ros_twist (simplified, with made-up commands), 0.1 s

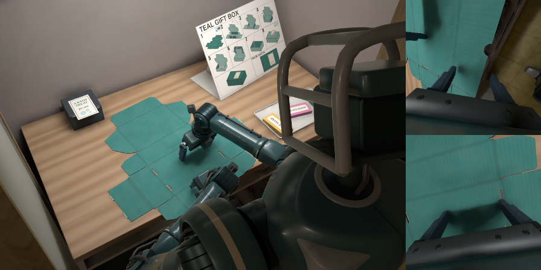R 590 -19 17, 25 5 -97, 19 -98 0, 110. L 411 55 11, 46 10 -88, -87 -15 -47, 75. Base. Camera -182 369 1000, 61 -33 -73, -47 -88 0

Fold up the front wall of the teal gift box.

right_twist: {linear: {x: 0.000, y: 0.000, z: 0.000}, angular: {x: 0.00, y: 0.00, z: 0.00}}
right_gripper: {position: 0.110}
left_twist: {linear: {x: 0.063, y: 0.023, z: -0.002}, angular: {x: 0.00, y: 0.00, z: 0.00}}
left_gripper: {position: 0.075}
cmd_vel: {linear: {x: 0.000, y: 0.000}, angular: {z: 0.00}}
